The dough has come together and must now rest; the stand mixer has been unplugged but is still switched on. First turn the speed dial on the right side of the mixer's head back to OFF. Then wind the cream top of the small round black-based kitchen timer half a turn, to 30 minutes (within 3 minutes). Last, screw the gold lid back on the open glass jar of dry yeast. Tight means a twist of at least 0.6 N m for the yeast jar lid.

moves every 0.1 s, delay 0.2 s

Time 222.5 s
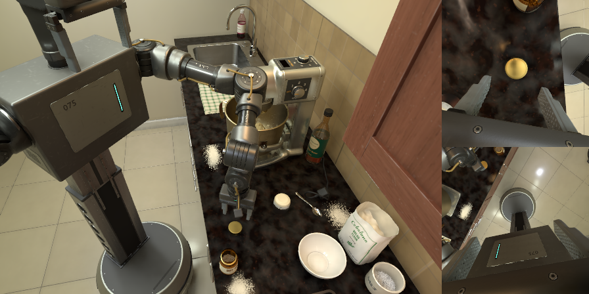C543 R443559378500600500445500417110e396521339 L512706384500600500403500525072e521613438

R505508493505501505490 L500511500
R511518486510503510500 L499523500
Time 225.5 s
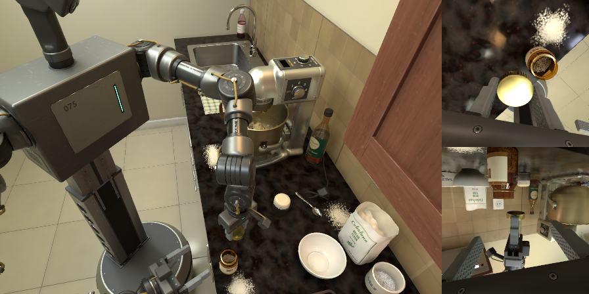C543 R485705340586514550449515584100e388650285 L511696354499600501436500423049e504605411

R508519503507510509500 L500501483499488499500
R504507502
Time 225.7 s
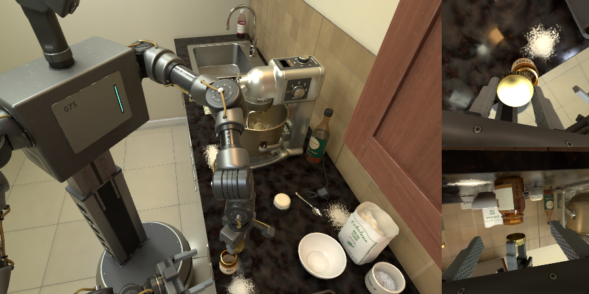C543 R488713341589520542457504590100e389654288 L510696348499600501448500415049e498607404

L501500499
R501499501
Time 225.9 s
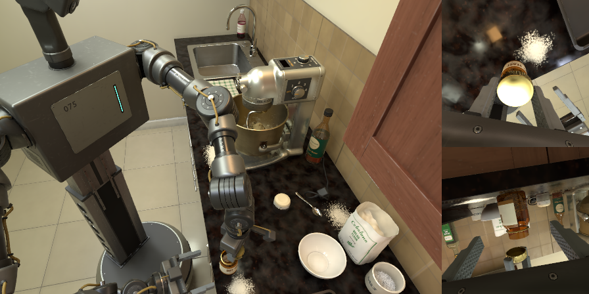C543 R488715341589522539460500592100e390656289 L510696346500600500452500413049e496608402

hold
hold
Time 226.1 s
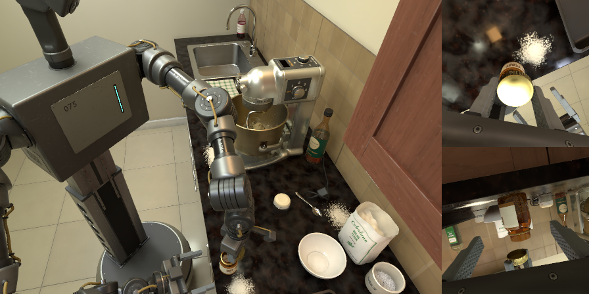C543 R489715342590522538461500592100e390656289 L510696346500600500452500412049e496608402

hold
hold
R501499500
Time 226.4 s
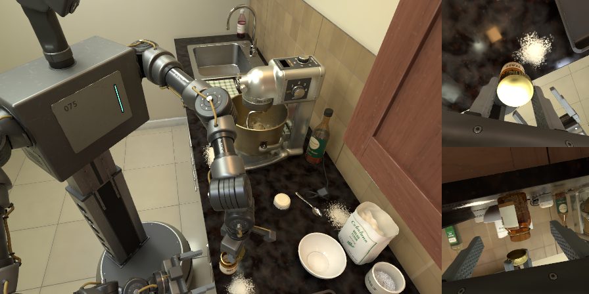C543 R489715341590522538461500592100e390656289 L510696346500600500452500413049e496608402

hold
hold
hold
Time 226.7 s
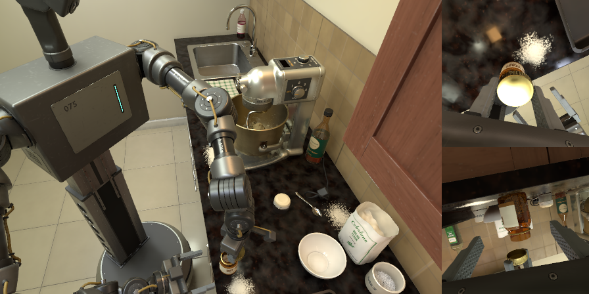C543 R489715341590522538461500592100e390655289 L510696346500600500452500413049e496608402

R506502504 L494505503
R514504507 L489510506
R523507512 L486515509
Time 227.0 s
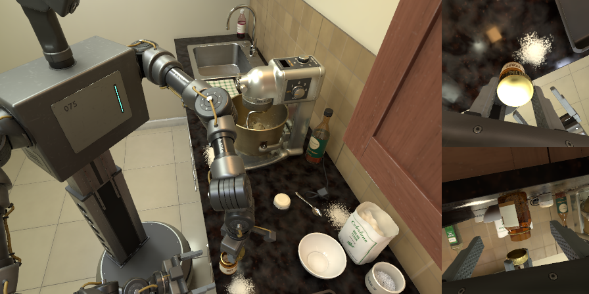C543 R489715341590522538461500592100e390656290 L510696346500600500452500413049e496608403

R528508513500500500476 L488516508
R529509515 L492516506500500501500
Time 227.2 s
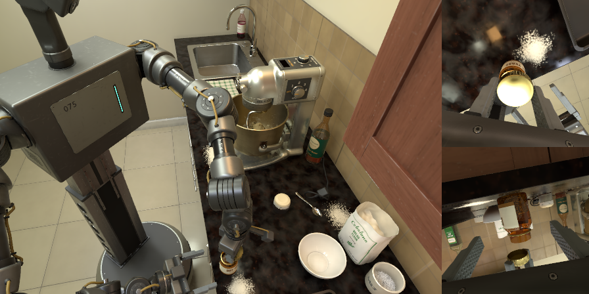C543 R492716343590522539460500592100e393657292 L508699347500600500452500413049e498610404

R528508513 L495514502
R524507511500500501500 L498512501
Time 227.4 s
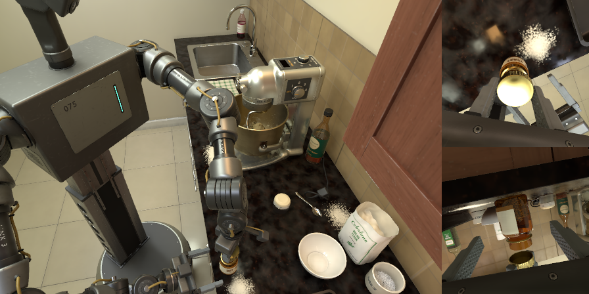C543 R498717346590522539460500592100e398659296 L506702349500600500452500413049e499612405

R521505509 L499509500
R516504507 L500507500
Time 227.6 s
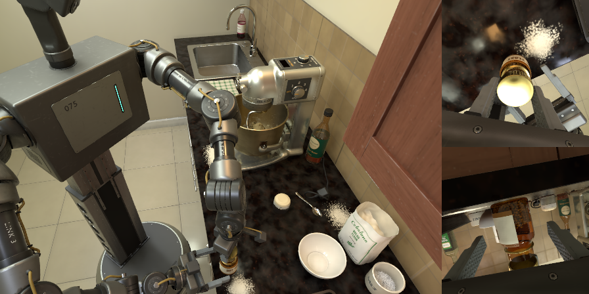C543 R503719348589522539460500592077e402661299 L505704349499600500452500412049e498614405

R512503505 L500507500
R507502503 L500507501
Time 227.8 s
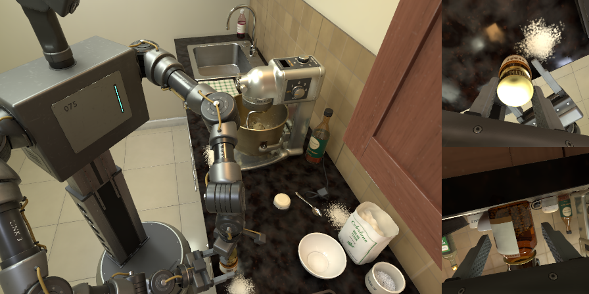C543 R507720350589522539460500592076e404662302 L505706349499600500452500413049e498615405

L499506500
L500504500
